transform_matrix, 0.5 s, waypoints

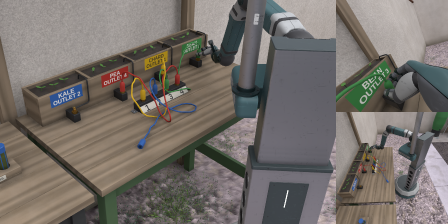R 712 304 929, 45 82 -37, 87 -49 -2, 15, tips 15 33 124, 24 62 125, 3 63 125. Base. Camera -1224 363 1783, 85 4 -53, 6 -100 1
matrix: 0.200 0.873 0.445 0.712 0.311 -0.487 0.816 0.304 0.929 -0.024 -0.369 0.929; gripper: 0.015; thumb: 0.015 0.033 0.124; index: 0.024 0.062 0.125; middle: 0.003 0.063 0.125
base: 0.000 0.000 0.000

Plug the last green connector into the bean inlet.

matrix: 0.261 0.872 0.414 0.697 0.301 -0.480 0.824 0.311 0.917 -0.090 -0.388 0.901; gripper: 0.000; thumb: 0.020 0.073 0.102; index: 0.019 0.034 0.112; middle: 0.004 0.045 0.118
